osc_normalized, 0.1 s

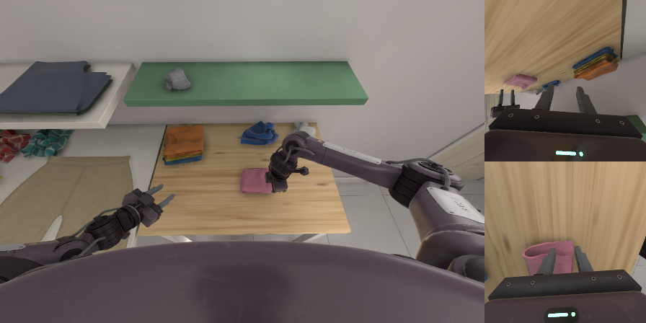R 433 -131 56, 7 1 -100, -99 -10 -7, 38. L 362 274 152, 74 -35 -58, 57 77 28, 44. Base. Head 0 58. Camera 123 1 747, 53 0 -85, 0 -100 0

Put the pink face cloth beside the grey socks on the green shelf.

[-0.006, 0.004, -0.021, 0.000, 0.000, 0.000, 0.32, 0.000, 0.000, 0.000, 0.000, 0.000, 0.000, 0.20, 0.000, 0.000, 0.000, 0.000, 0.000]
